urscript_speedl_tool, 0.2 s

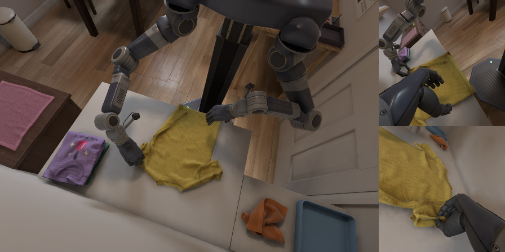R -179 820 210, 0 100 0, 67 0 -74, 5, tips 16 39 122, 21 58 124, 4 61 124, -12 59 122, -28 61 110. L 193 728 368, 10 99 -3, 96 -10 -27, 56, tips 15 -12 125, 21 -82 125, 4 -82 126, -13 -83 122, -28 -85 110. Base. Camera 1615, 7 91 41, 100 -7 0

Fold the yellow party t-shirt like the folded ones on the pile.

speedl(in_tool([0.000, 0.007, 0.001, 0.00, 0.00, 0.00]), a=5) # right
rq_move(250) # right
set_thumb([0.000, 0.011, 0.001]) # right
set_index([0.000, 0.000, 0.000]) # right
set_middle([0.000, -0.007, 0.004]) # right
set_ring([0.000, 0.000, 0.000]) # right
set_little([0.000, -0.009, 0.000]) # right
speedl(in_tool([0.000, 0.000, 0.000, 0.00, 0.00, 0.00]), a=5) # left
rq_move(107) # left
set_thumb([0.000, 0.000, 0.000]) # left
set_index([0.000, 0.000, 0.000]) # left
set_middle([0.000, 0.000, 0.000]) # left
set_ring([0.000, 0.000, 0.000]) # left
set_little([0.000, 0.000, 0.000]) # left
set_base([0.000, 0.000, 0.00])
